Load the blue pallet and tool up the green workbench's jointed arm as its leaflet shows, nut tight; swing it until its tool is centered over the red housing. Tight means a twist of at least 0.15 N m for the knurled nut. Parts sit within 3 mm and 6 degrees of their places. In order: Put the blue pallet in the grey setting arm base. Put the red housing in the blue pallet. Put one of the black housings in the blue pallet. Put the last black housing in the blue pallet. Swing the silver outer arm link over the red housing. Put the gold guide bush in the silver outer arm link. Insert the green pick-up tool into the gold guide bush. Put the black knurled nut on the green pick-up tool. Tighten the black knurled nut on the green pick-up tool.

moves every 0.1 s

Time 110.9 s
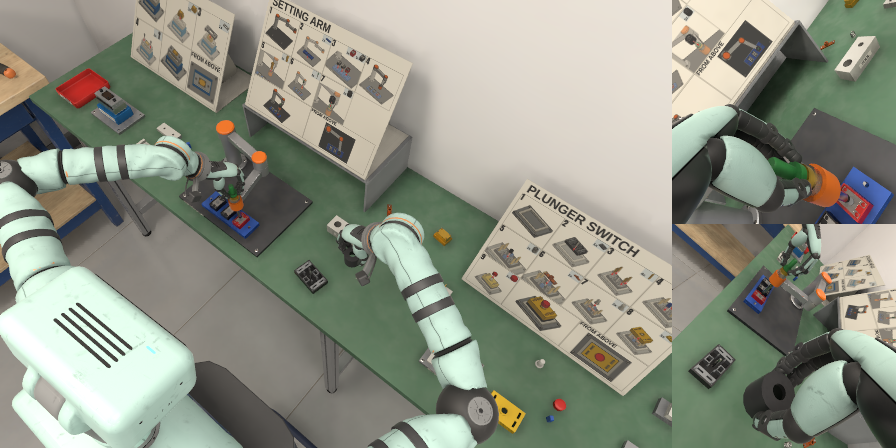C558 R508720372501600500436500577027t513517605i520558606m505556605e548691288 L438733423503600497419501442014t513476605i520450605m505449606e349676385

R491493487500485500500 Lt500501500i500499500m500499500
R489491484500481500500 Lt500501500i500498500m500498500
R487491483500480500500 Lt500502500i500498500m500498500
R487491483500481501500 L500497499t500502500i500497500m500497500
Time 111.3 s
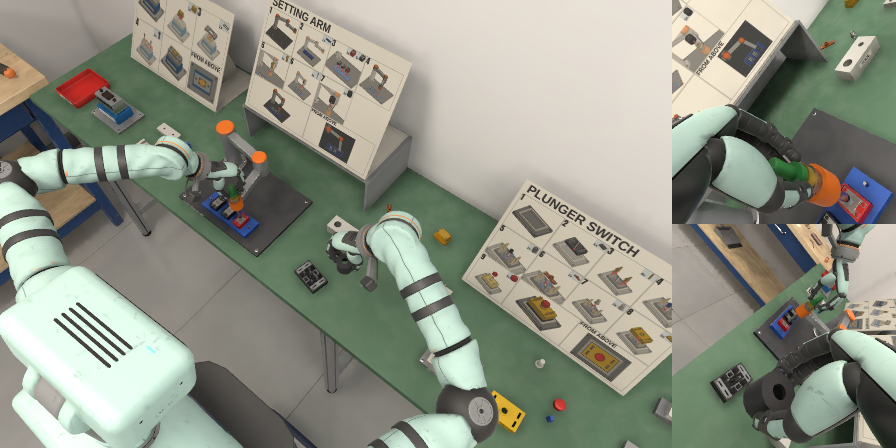C558 R504717367501600501421500561027t513517605i520558606m505556605e548691288 L438733423503600497419501442017t513478605i520448605m505447606e349676385

R490492485500483501500 L500489499t500505500i500493500m500493500
R492493488500486500500 L500479498t500509500i500488500m500489499
R495495491500490500500 L499473498t500507500i500490500
R497496494500494500500 L499471499500499499500i500494500
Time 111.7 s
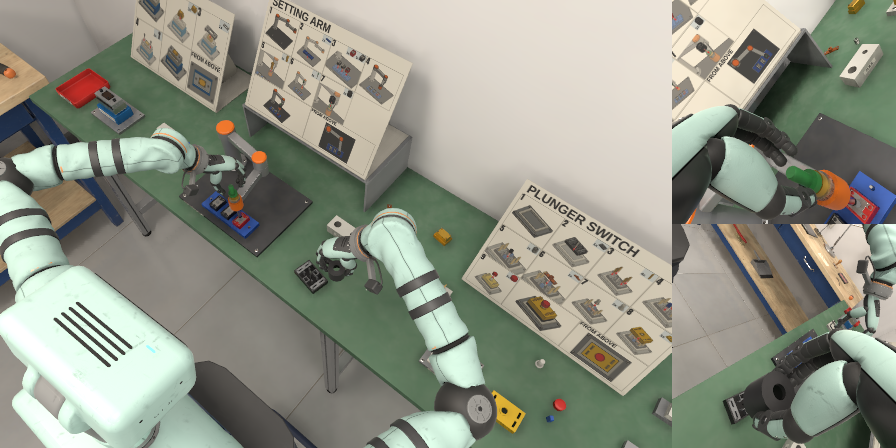C558 R499715361500600501408500539027t513517605i520558606m505556605e547690289 L437726423503600498419501442034t513485605i520437605m505437605e348673384

R498497496 L499469499498496497500
Rt500515497i498490498m501495498 L499466499495493493500
L502461496491488488500
L506457491488484484500t499500500
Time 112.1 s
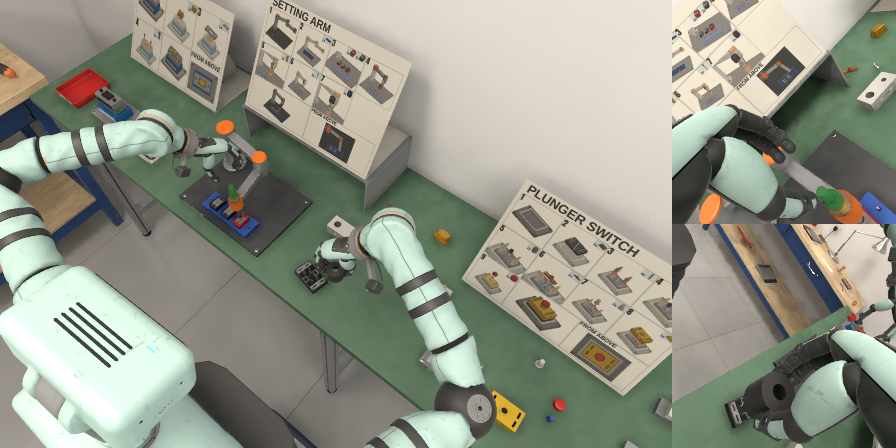C558 R499714361500600501407500538027t512517605i520558606m506556605e547690289 L438712423515598491426505433038t513486605i520436605m505435605e346668381

L513460482487483483500
L519463474486483483500
L522466471486483483500
Rt503515497i499491498 L522469472488483483500
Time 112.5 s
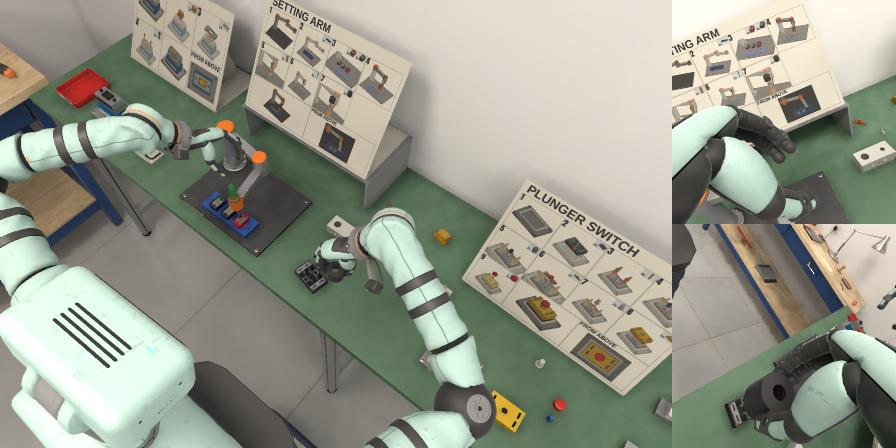C558 R499714361500600501407500538027t511517605i520558606m506556605e547690289 L446695413543588479448505415038t512486605i520436605m505435605e344664379

L518473476489486485500
L515478480491489488500
L511484485494492492500
L507489490496495495500
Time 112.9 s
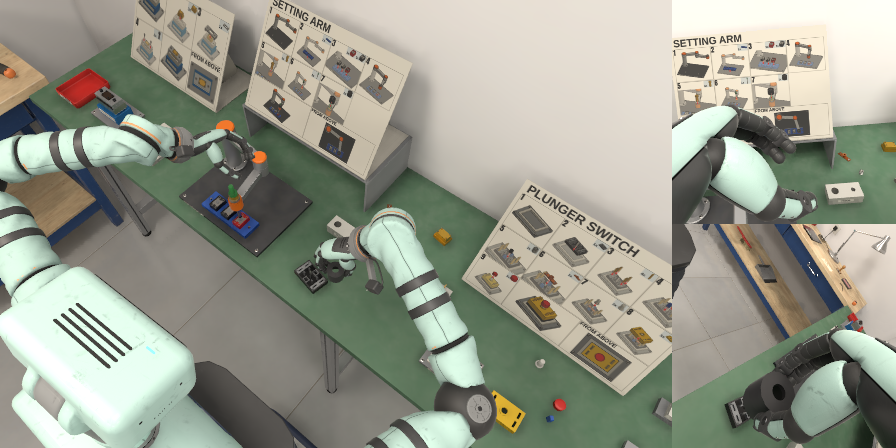C558 R499714361500600501407500538027t512517605i520558606m506556605e547690289 L453686404562576478465501406038t512486605i520436605m505435605e345663379

L503493494497497497500
hold
L500498498
hold
B500500501
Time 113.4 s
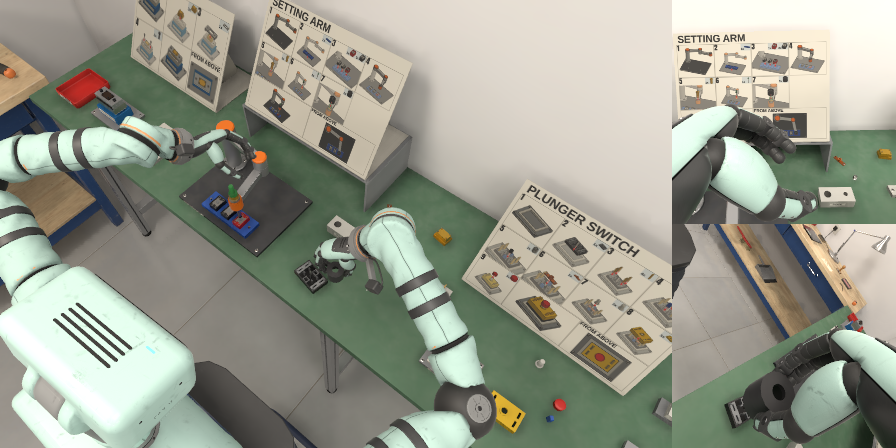C558 R499714361500600501407500538027t512517605i520558606m506556605e547690289 L454684403564573478467500405038t512486605i520436605m505435605e345663379

B502502508
Rt503515496m499495498 B505506520
B507510535
B510514548
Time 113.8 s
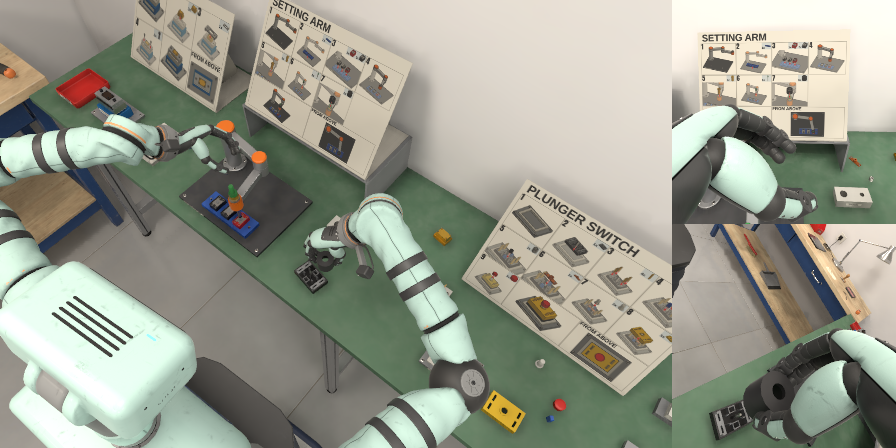C558 R492714369500600501405499530027t513517604i520558606m505556605e545690299 L444684408565574483475500403038t512486605i520436605m505435605e339663377

R497499502 B512518558
B513520566
B514521570
B515522572
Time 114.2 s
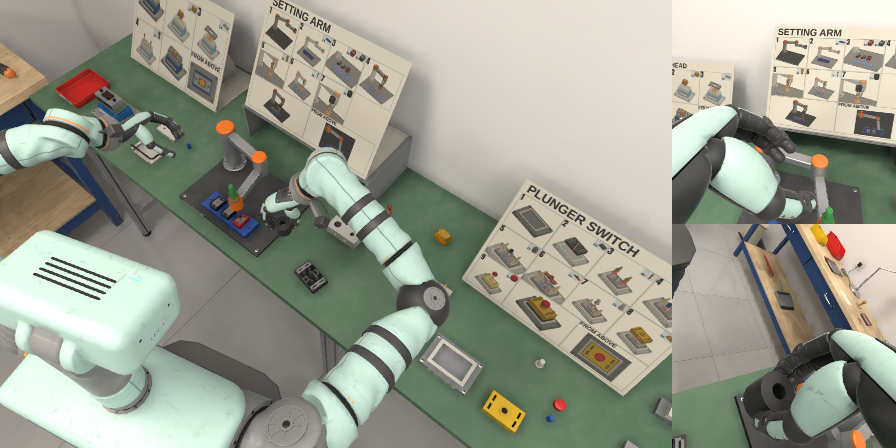C558 R468714390500600501401500510027t513517604i520558606m505556605e536690330 L413684419568573496495500400038t512486605i520436605m505435605e318663366

B514521570
B513519564
B512517555
B510514545
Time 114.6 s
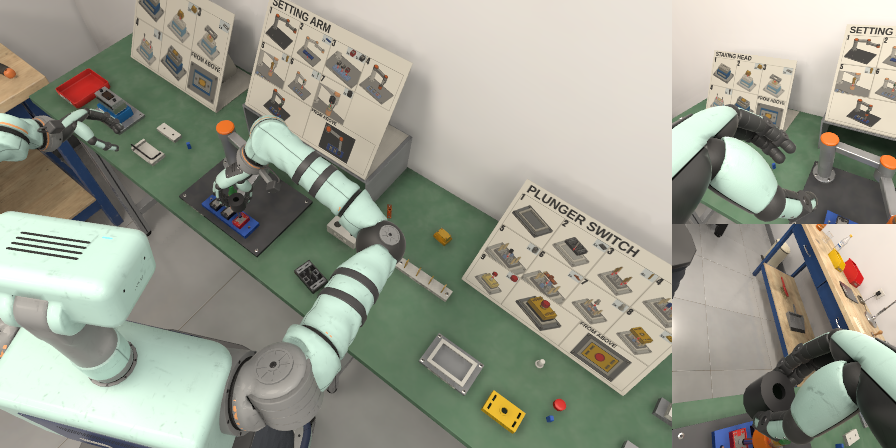C558 R442714404500600501400500492027t513517604i520558606m505556605e520690360 L383684422567573509513500401038t512486605i520436605m505435605e299663352

B507510532
B503505517
hold
hold
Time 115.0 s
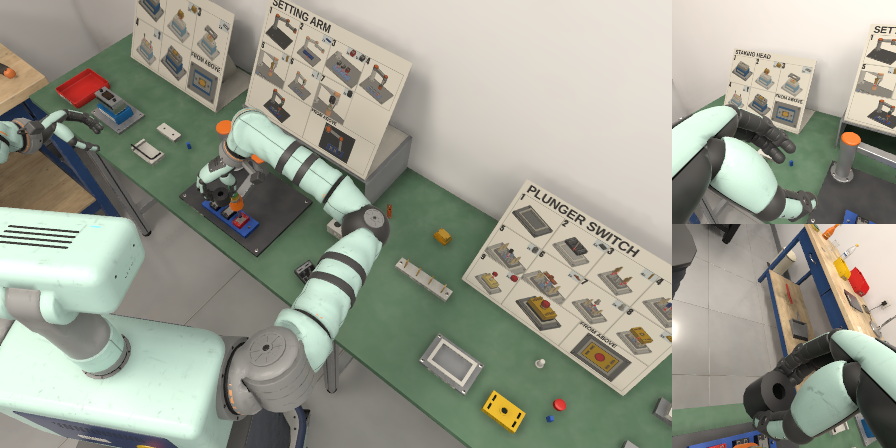C558 R436714407500600501401500487027t513517604i520558606m505556605e514690368 L376684422567573512518500402038t512486605i520436605m505435605e294663347

hold
hold
hold
hold
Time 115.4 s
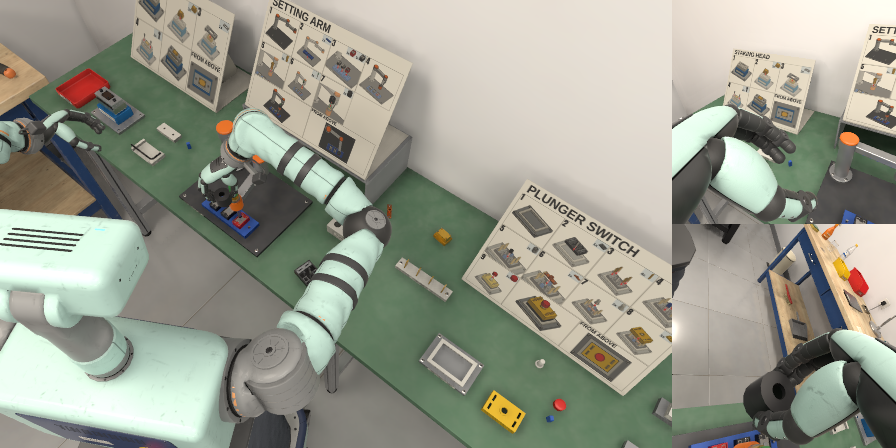C558 R437714407500600501401500487027t513517604i520558606m505556605e514690368 L377684422567573512518500402038t512486605i520436605m505435605e294663347

hold
hold
hold
hold
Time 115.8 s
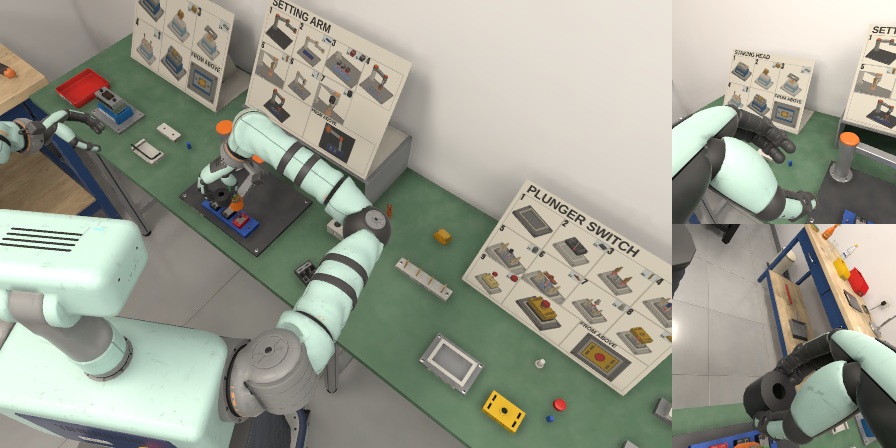C558 R437714407500600501401500487027t513517604i520558606m505556605e514690368 L377684422567573512518500402038t512486605i520436605m505435605e294663347

R501498508 L507507498501498498500t500505500i500494500m500495500
R501497519 L513516497503496495500t500507500i500492500m500493500
R501495528500499500500 L520524495504494492500
R501497532500499500500 L526531494505492490500i500497500
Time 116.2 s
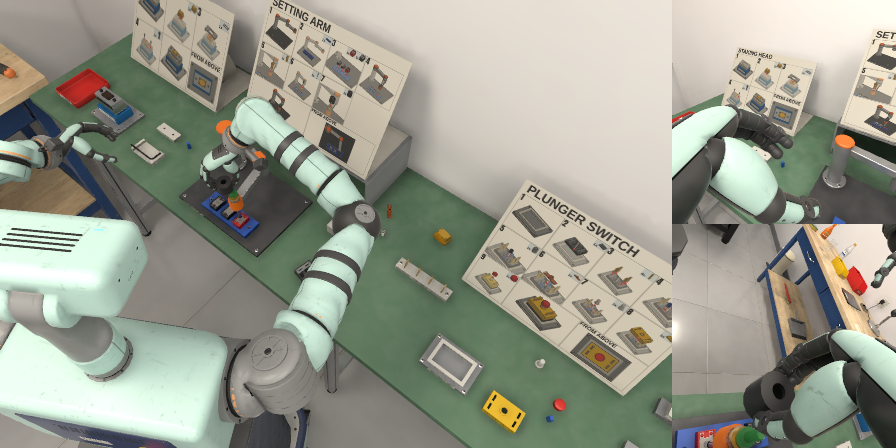C558 R437713416500600500401500486027t513517604i520558606m505556605e509689370 L383693421572567520525502403051t512492605i520428605m505429605e294665350

R501505525500499500500 L530535493505492489500
R502513514 L532537492506491488500
R502515505 L534537491507491487500e518571536
R501512500 L534536491507491487500e525594528
